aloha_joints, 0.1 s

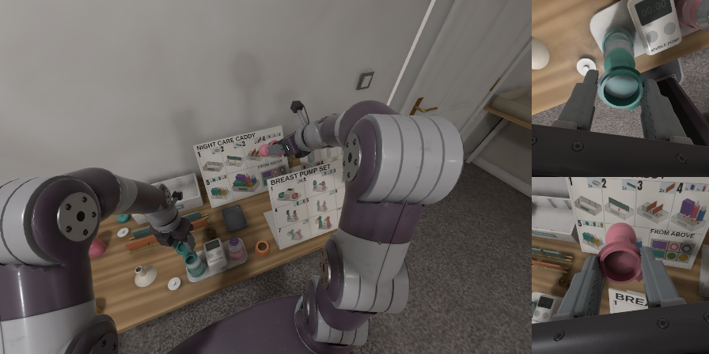R joints 27 3 5 115 67 37 83, 502 -271 399, 72 26 -64, 34 -94 1, 42. L joints -15 19 13 113 3 37 159, 395 90 201, -2 -3 -100, -55 -83 4, 46. Torso joints 751. Base. Camera 17 -32 809, 65 -26 -71, -38 -93 0
[-0.264, 0.325, 0.220, 1.964, 0.056, 0.645, 2.774, 0.49, 0.464, 0.059, 0.092, 2.013, 1.178, 0.648, 1.451, 0.45, 0.751, 0.000, 0.000, 0.000]

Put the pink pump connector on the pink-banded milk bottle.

[-0.261, 0.337, 0.227, 1.962, 0.058, 0.627, 2.770, 0.38, 0.464, 0.060, 0.092, 2.012, 1.179, 0.648, 1.451, 0.35, 0.751, 0.000, 0.000, 0.000]
